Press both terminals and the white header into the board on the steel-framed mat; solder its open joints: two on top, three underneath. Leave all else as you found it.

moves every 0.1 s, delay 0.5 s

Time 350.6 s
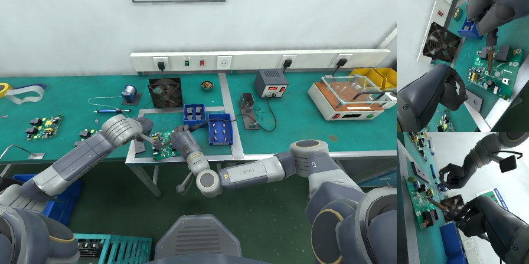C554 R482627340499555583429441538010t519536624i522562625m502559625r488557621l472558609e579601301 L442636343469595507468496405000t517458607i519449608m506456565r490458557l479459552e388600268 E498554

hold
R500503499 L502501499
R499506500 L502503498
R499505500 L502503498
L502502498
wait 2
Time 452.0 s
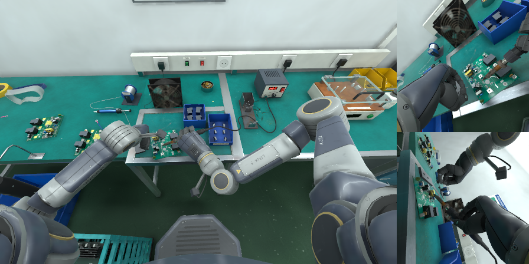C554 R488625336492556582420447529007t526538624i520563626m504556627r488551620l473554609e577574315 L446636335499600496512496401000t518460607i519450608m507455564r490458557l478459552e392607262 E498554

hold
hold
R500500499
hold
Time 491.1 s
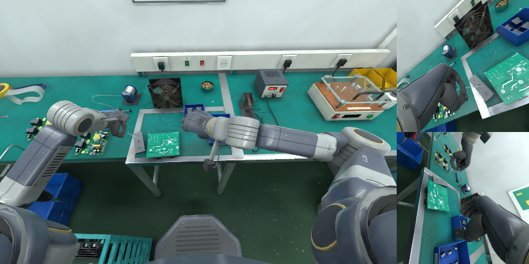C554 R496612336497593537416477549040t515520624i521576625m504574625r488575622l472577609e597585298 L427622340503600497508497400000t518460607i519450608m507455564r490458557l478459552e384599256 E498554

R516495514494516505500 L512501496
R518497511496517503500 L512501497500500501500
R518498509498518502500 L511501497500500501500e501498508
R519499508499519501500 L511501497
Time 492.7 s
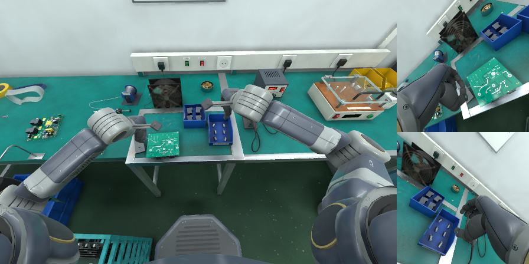C554 R526607355500598519504481598040t515520625i521575625m504575625r488575622l472577609e596587298 L446625336497600497506497400000t518460607i519450608m507455564r490458557l478459552e389601269 E498554

R519501507499518501500 L507506498
R519502508499518503500e496501503 L506506499
R519504507499517506500e498502500 L504505500
R518505506498516508500 L503503499
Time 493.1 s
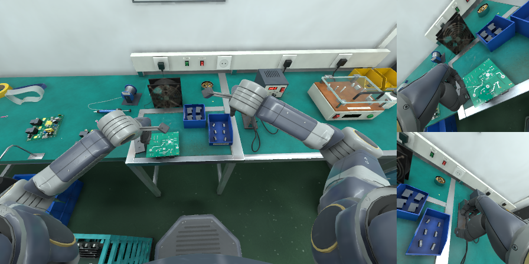C554 R534607359505598518531482593040t515520625i521575625m504575625r488575622l472577609e594587300 L451627335496600496506497400000t518460607i519450608m507455564r490458557l478459552e391601272 E498554

R518506506498515510500
R518508506499514512500
R517509505499513513500
R516509505499512513500
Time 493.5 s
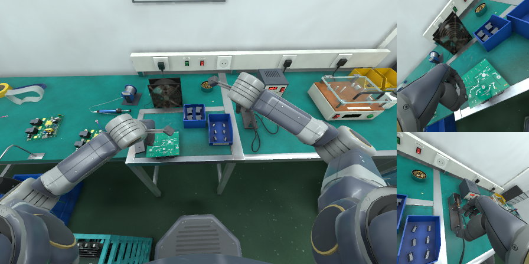C554 R542608362504599515555486582040t515520625i521575625m504575625r488575622l472577609e592588301 L453629335495600496506497400000t518460607i519450608m507455564r490458557l478459552e392603273 E498554

R517509505499512513500
R517509505498513513500
R516509505498513513500e502508491
R516509505499513513500e502507491
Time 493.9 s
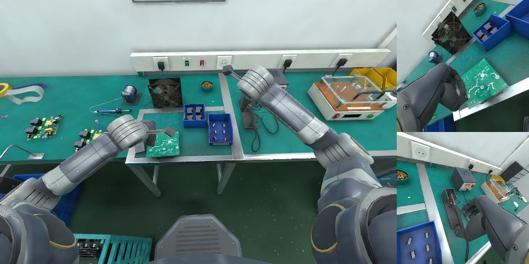C554 R549612365489599513573499568040t515520625i521575625m504575625r488575622l472577609e593593297 L453630335495600496506497400000t518460607i519450608m507455564r490458557l478459552e392603273 E498554

R517509504499513513500
R517509504499513513500
R516509504499512513500
R516509505499512513500
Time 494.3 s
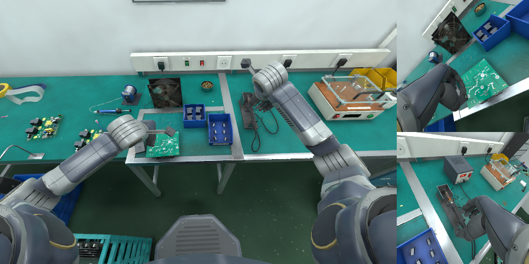C554 R555615368474596513582515555040t515520625i521575625m504575625r488575622l472577609e593597294 L453630335495600496506497400000t518460607i519450608m507455564r490458557l478459552e392603273 E498554

R516509504498513513500
R514508504499512512500
R512507503499510510500
R510506502499508508500
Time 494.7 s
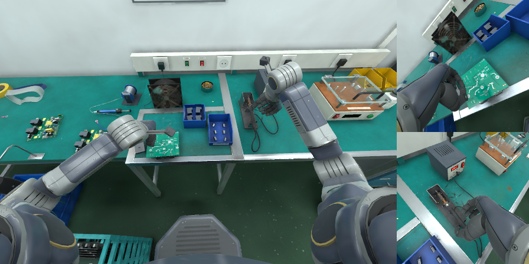C554 R562620370459589518587533538040t515520625i521575625m504575625r488575622l472577609e593601290 L453630335495600496506497400000t518460607i519450608m507455564r490458557l478459552e392603273 E498554

R506505501499506506500
R501506502500503503500
R498505502
R498502500500501500500
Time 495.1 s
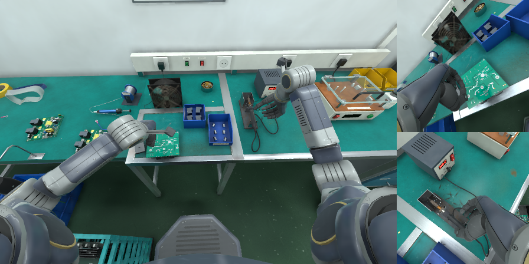C554 R568623373446580525584550521040t515520625i521575625m504575625r488575622l472577609e592605287 L453630335495600496506497400000t518460607i519450608m507455564r490458557l478459552e392603273 E498554

R499500499
hold
hold
hold
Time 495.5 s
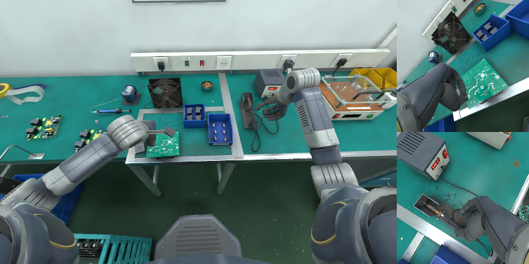C554 R570626374442576529581556515040t515520625i521575625m504575625r488575622l472577609e591606286 L453630335495600496506497400000t518460607i519450608m507455564r490458557l478459552e392603273 E498554

hold
R494506502
R488512505501501500500e496502502
R486515506
R488515505
R490512503
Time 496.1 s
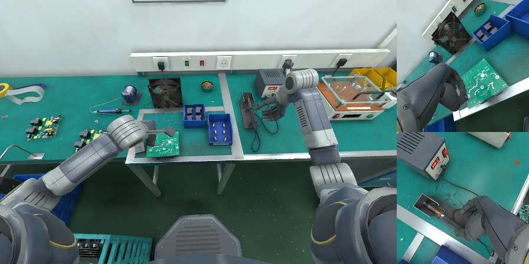C554 R569627374442576529582556514040t515520625i521575625m504575625r488575622l472577609e591606286 L453630335495600496506497400000t518460607i519450608m507455564r490458557l478459552e392603273 E498554

R493508502
R496504501
hold
hold
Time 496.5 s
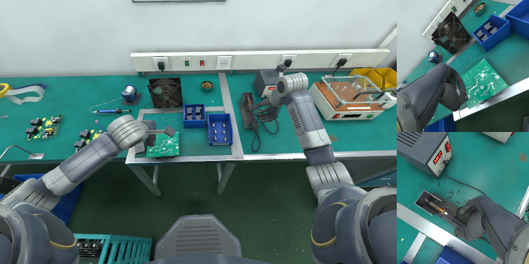C554 R565632376443576530582556514040t515520625i521575625m504575625r488575622l472577609e590607286 L453630335495600496506497400000t518460607i519450608m507455564r490458557l478459552e392603273 E498554

Rt500505500i500496500m500496500r500495500l500496500
Ri500495500m500495500r500494500
Rt500505500i500495500m500495500r500494500l500495500
Rt500505500i500495500m500495500r500494500l500495500
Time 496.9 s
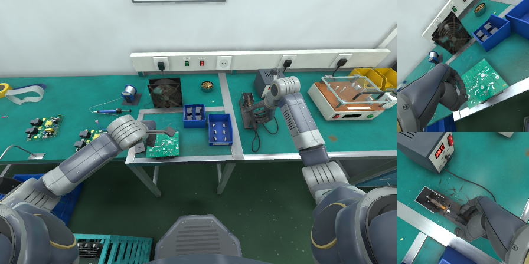C554 R562635378443576530582556514040t515520625i521575625m504575625r488575622l472577609e587608287 L453630335495600496506497400000t518460607i519450608m507455564r490458557l478459552e392603273 E498554

Rt500505500i500494500m500495500r500494500l501495500
Rt500505500i500499500m500495500r500494500l501494500
Rt500505500m500495500r500494500l500495500
Rt500504500m500495500r500494500l500495500
Rt500505500m500495500r500494500l500495500
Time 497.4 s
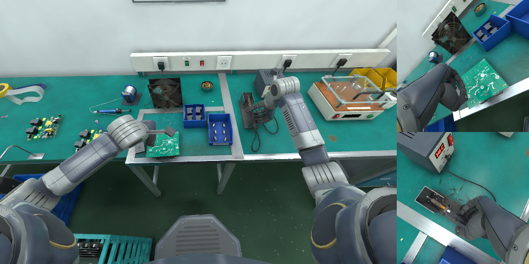C554 R562635378443576530582556514030t515525625i521570626m504570625r488569622l472572609e587608287 L453630335495600496506497400000t518460607i519450608m507455564r490458557l478459552e392603273 E498554

Rt500505500m500495500r500494500l500499500
Rt500510497i500494499m500497499r500500499l500498499
Rt503531487i499482495m501491496r500500499l500497499
Rt506547472i499472489m501485493r500498498
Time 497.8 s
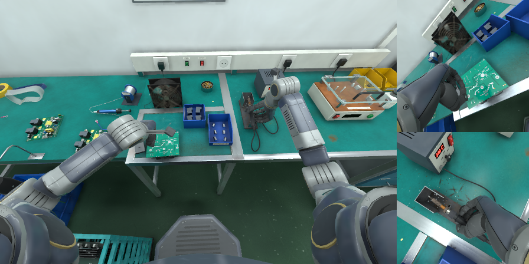C554 R562635378443576530582556514020t515531625i521568626m504563625r488561622l472565609e587608287 L453630335495600496506497400000t518460607i519450608m507455564r490458557l478459552e392603273 E498554

Rt508549467i499470487m501483492r501493497
Rt505542474i500475490m500485493r501493497l500498500
Rt504539477i500476491r501494498
Rt505543473i499473489m501484492l500498500
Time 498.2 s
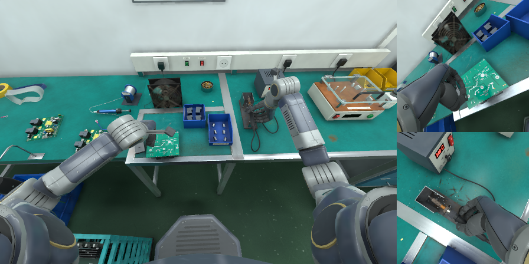C554 R562635378443576530582556514015t515534625i521567625m504561626r487558622l473563609e587609287 L453630335495600496506497400000t518460607i519450608m507455564r490458557l478459552e392603273 E498554

Rt506547468i500470487m502482491r501493497l500497499
hold
hold
hold
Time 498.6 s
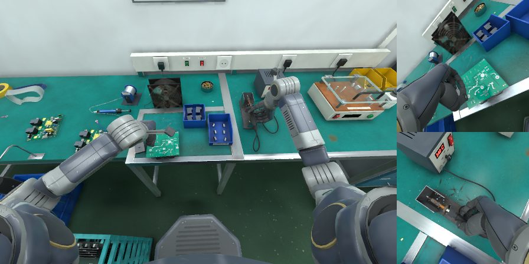C554 R562635378443576530582556514010t518538624i520565625m504561626r487558622l473561609e587609287 L453630335495600496506497400000t518460607i519450608m507455564r490458557l478459552e392603273 E498554

hold
Rt503544471i501472488m499483492
Rt503545470i501471488
Rt504546468i501470487m499482492
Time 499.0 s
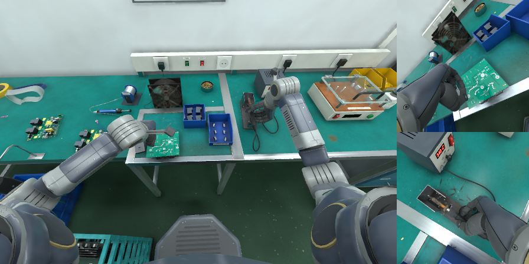C554 R562635378442576530582556514010t519538624i519565625m506561626r488557621l473559608e588609287 L453630335495600496506497400000t518460607i519450608m507455564r490458557l478459552e392603273 E498554

hold
hold
hold
R500494499t502545471
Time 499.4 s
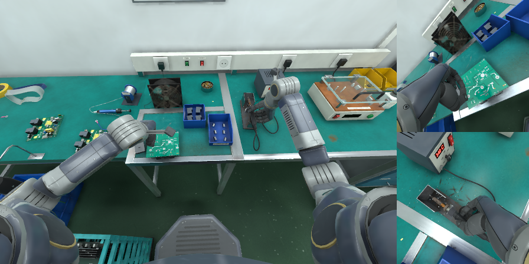C554 R562635378443576530582556514009t520538623i518565625m505560626r488556621l473558608e587609287 L453630335495600496506497400000t518460607i519450608m507455564r490458557l478459552e392603273 E498554

R500488499t501541475i500472489m503486493r500497499
R500484499t500537479i500475491m503487494l500500501
R500483499t499530485i500479493m503489495r500498500l500501501
R500482499t498528486i500480493m502489495
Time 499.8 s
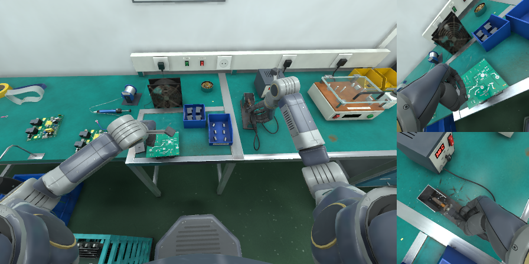C554 R562635378443576530582556514008t521539623i520566626m501558626r488556621l473558608e587609287 L453630335495600496506497400000t518460607i519450608m507455564r490458557l478459552e392603273 E498554

R500480499t499531485i500478493l500499500
R499476499t499533483i499477492m502487494r501496498e505487510
R499473499i499478492m502488494
R501476499t499532483l500499500
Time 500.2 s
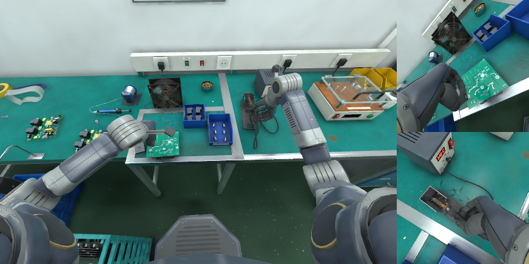C554 R562630378443576530582556514008t521539623i520566626m502559626r488556621l473559609e588607288 L453630335495600496506497400000t518460607i519450608m507455564r490458557l478459552e392603273 E498554

R500483499r500498499
R500491499
hold
hold
